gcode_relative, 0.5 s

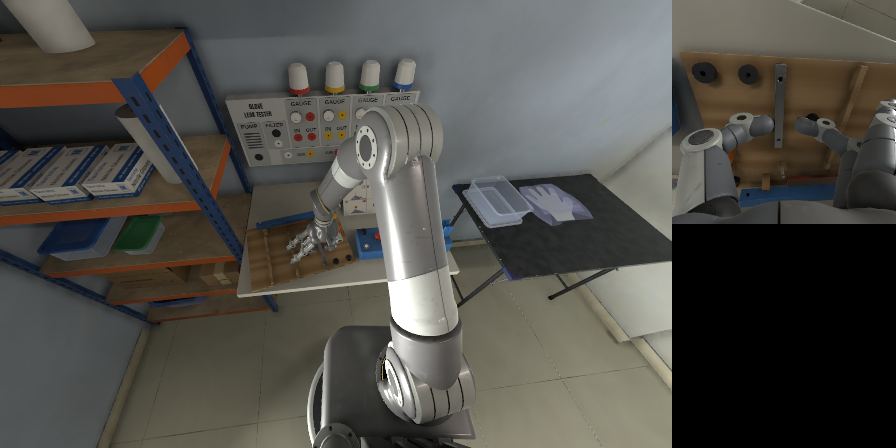R 502 227 892, -3 10 -99, -32 94 10, 26, tips 0 -25 158, 30 122 160, 0 24 160, -30 124 157. Base. Camera 15 158 1683, 61 1 -79, 2 -100 0

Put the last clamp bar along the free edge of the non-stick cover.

G91 G1 X0.0 Y-0.8 Z-7.2 A0.0 B0.0 C0.0 S25.3
